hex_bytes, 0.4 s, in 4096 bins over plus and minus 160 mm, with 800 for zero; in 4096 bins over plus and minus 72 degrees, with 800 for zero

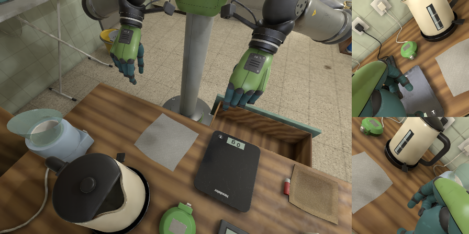R -115 357 394, 3 100 0, -29 0 -96, 23, tips 15 20 124, 15 72 125, 6 44 74, -10 40 67, -21 39 60. L 152 334 278, -2 100 2, 46 -1 89, 24, tips 15 -20 124, 15 -73 125, 6 -44 75, -10 -40 66, -22 -39 60. Camera 1388, 2 83 55, 100 -2 0

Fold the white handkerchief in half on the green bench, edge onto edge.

9E2A589F080881486FE557FF80E7FE8037C27FF8017FE80C8038007EB8097FF7FC9DD4C8A4880981B92FD6F80B7B57F480F8567F47FA7F87EE8018017F480A7FF7ED
